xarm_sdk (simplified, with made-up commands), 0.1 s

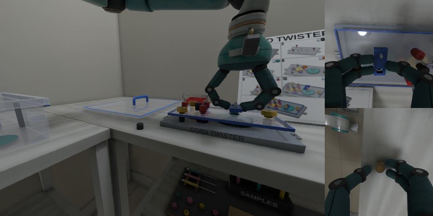R 384 -187 31, 0 0 -100, 98 21 0, 27, tips 0 -23 146, 12 21 147, -12 21 147. L 471 18 47, 2 -1 -100, 1 100 -1, 18, tips 0 20 129, 12 -15 130, -12 -15 130. Base. Head 28 12. Camera 169 44 105, 86 46 -21, 47 -88 0
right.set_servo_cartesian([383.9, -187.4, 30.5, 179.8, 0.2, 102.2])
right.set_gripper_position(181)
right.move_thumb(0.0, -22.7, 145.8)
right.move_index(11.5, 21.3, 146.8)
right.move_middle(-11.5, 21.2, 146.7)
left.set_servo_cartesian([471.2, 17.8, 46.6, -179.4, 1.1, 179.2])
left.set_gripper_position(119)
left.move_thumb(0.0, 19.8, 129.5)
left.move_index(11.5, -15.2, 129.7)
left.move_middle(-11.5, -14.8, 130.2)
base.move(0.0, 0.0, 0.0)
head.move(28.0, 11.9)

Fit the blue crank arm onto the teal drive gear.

right.set_servo_cartesian([383.5, -186.8, 29.2, 179.8, 0.2, 102.2])
right.set_gripper_position(182)
right.move_thumb(0.0, -22.8, 145.8)
right.move_index(11.5, 21.4, 146.8)
right.move_middle(-11.5, 21.3, 146.6)
left.set_servo_cartesian([471.2, 17.8, 39.7, -179.4, 1.1, 179.2])
left.set_gripper_position(20)
left.move_thumb(0.0, 15.2, 127.6)
left.move_index(11.5, -12.1, 128.8)
left.move_middle(-11.5, -10.6, 128.4)
base.move(0.1, -0.2, 0.0)
